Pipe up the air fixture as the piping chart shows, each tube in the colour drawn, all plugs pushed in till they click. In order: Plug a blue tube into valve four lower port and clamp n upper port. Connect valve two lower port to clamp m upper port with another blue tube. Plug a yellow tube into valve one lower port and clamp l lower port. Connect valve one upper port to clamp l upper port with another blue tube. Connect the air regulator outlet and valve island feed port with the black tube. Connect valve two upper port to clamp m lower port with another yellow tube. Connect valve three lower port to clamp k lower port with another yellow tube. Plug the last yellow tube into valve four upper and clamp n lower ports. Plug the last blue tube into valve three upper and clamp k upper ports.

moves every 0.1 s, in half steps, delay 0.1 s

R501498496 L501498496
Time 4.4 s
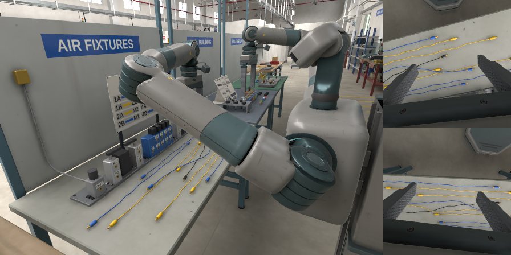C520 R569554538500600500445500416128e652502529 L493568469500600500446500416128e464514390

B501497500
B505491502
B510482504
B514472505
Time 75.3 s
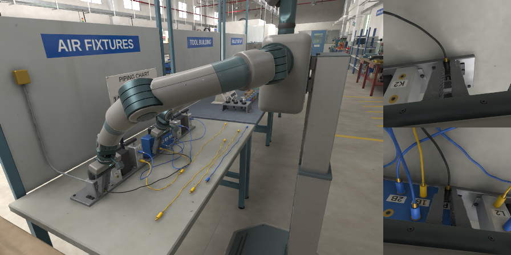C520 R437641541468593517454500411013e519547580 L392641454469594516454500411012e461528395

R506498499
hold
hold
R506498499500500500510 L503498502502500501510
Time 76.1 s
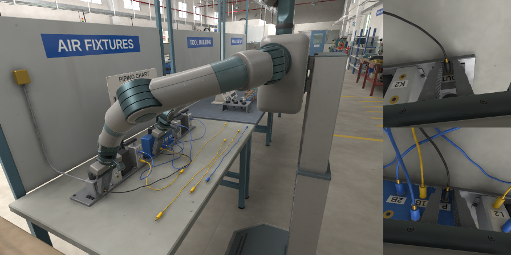C520 R437641541467593517455500411023e520546581 L392641454468593518454501411022e462528393

R515464496 L514472495
R524434491 L520448493
R535404486 L530426490
R551398495500504500503 L540420497498492499503
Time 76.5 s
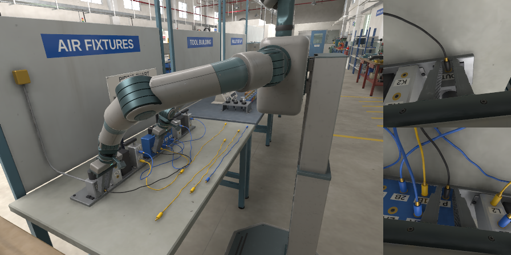C520 R439638540467593517455500411023e519544584 L393639453467593518454501411022e463525390

R566410521500512500500 L551426512498482499500
R577440554498520499500 L557440530498472499500
R585472587498528499500 L559450541500466500500
R589494605498532499500 L560460544500462500500
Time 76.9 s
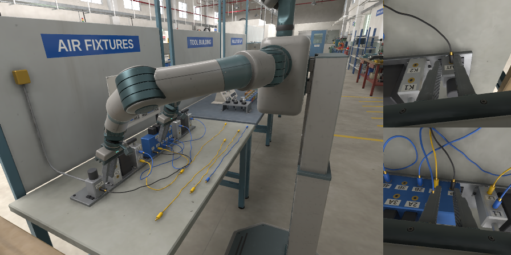C520 R449620542467592519450500414026e522534594 L401625454466593514462500407025e466519384

R593504610500534497500 L561466545500462500500
R593504610500536497500 L562472543500462497500e480492537
R591504609500536497500 L564476545500462497500e477494545
R591502609498536499500 L563482546500462497500e475498551
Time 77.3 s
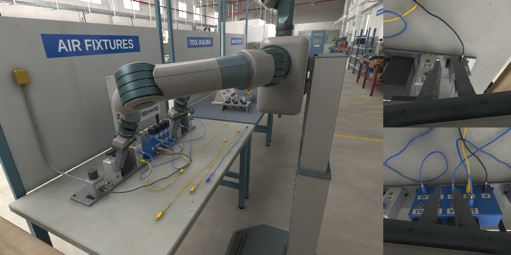C520 R465620561472593524433499425026e532533610 L411619462464593506485501401025e464517387

R593502610498534499500 L566490549500462500500e473500557
R591502612501534498500 L566494549500462500500e473506564
R590500611501534498500 L566496549500462500500
R591498609501536498500 L566496549500462497500
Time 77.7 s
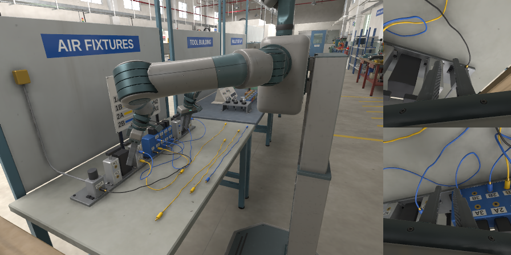C520 R481621580478593529419499441026e546533624 L422617470464593498508501400025e460517396

R589498608498534499500 L566498549500462497500
R591500609498534499500 L568498550501462498500
R591500609498534499500 L568498550500462500500
R592498608501536498500 L569498548500462500500
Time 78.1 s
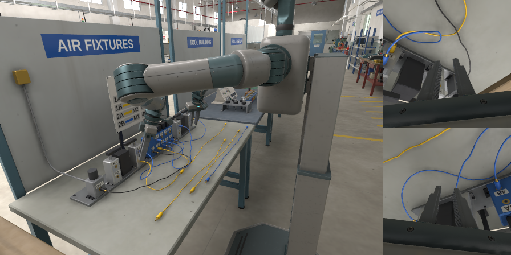C520 R494621597484593532410499457026e563532636 L432616478466594491529501404025e456519408

R589498608501534498500 L566498549498464499500
R589498608501534498500 L567500547500464497500
R589498605500534500500 L566500549501462498500
R589500605500536500500 L567502547500462500500e492516581
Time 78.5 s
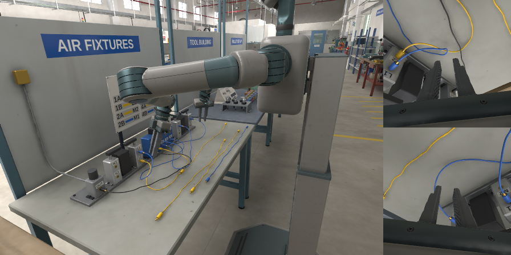C520 R512621618492593535402499479026e582531644 L446616488470594482552500415025e453522421

R589502605500534500500 L567504547500462500500
R591506606498534499500 L566506546500462500500
R589514605498534499500 L566508546501462498500
R586522603501536498500 L566510546501462498500
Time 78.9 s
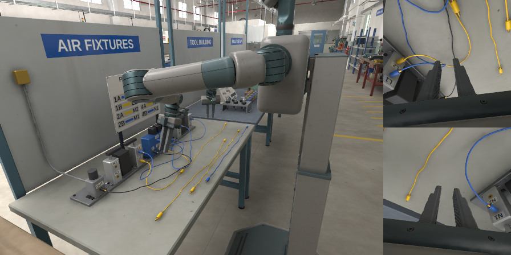C520 R528621637500594535400499501026e601529649 L457617496475594476571501430025e452526435

R584532599501534498500e564496505 L566512546500462497500
R582542598500534500500 L556530541501468498500
R580550596500534500500 L545556530500474500500
R578552592500534500500 L527578517500484500500
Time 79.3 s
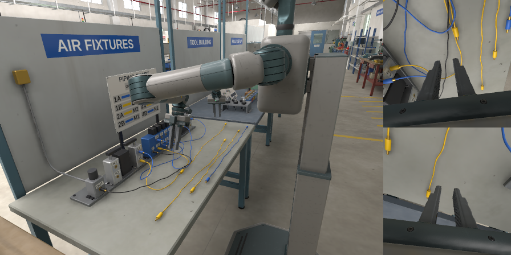C520 R543627656508594533402500522026e614528650 L469620505482594471585500448025e454532447

R575550587500532500500 L515586506
R566544576501528498500 L506578499
R552534558503520500500 L502560497
R533520536502514501500 L500538497
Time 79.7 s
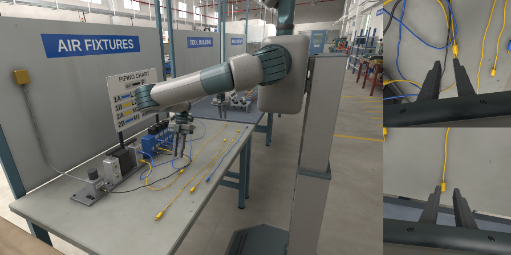C520 R557637672515594531409501541026e621530649 L472634507485594469589499454025e456542452

R517508517
hold
L501500498
hold
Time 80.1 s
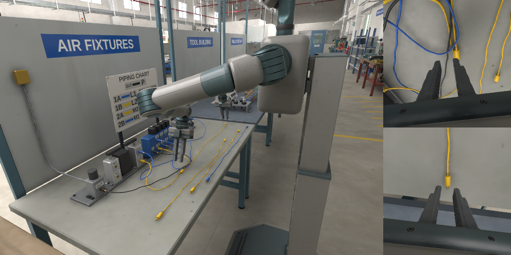C520 R561640677516594530412500547026e622531649 L472639507484594469589500454025e457545453

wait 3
R499496494 L501498496
L499500494
R499496494 L499500494
hold
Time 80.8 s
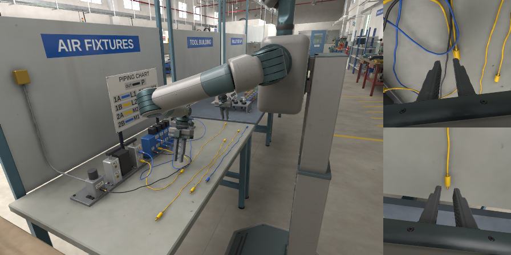C520 R561640677516594530411500547026e622531649 L472639507484594470589500454025e457545452

hold
hold
R502504497500498500500 L513508479500496500500
R502510497500494500500 L523520465500494500500
R502518497500492500500 L528536461500492500500
